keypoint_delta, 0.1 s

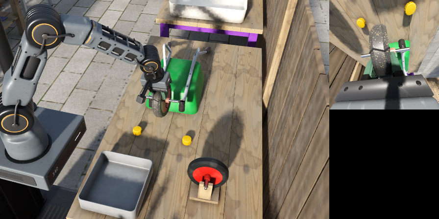R -10 809 968, 19 96 22, -94 11 33, 30. Camera 1026, 1 68 74, 100 -1 0

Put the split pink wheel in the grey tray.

R459501467510496473538501478
